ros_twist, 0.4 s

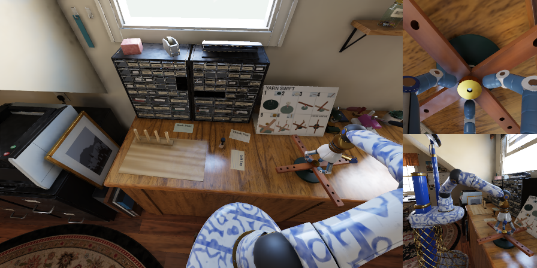R 533 -290 73, 2 1 -100, -71 70 -1, 43, tips 0 -30 133, 25 15 132, -26 15 132. Base. Camera 14 171 785, 61 16 -78, 26 -97 0

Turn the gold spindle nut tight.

twist: {linear: {x: 0.002, y: 0.000, z: -0.002}, angular: {x: 0.02, y: 0.01, z: -0.87}}
gripper: {position: 0.030}
thumb: {thumb_x: 0.000, thumb_y: 0.014, thumb_z: 0.000}
index: {index_x: -0.015, index_y: -0.010, index_z: 0.001}
middle: {middle_x: 0.013, middle_y: -0.006, middle_z: 0.000}
cmd_vel: {linear: {x: 0.000, y: 0.000}, angular: {z: 0.000}}
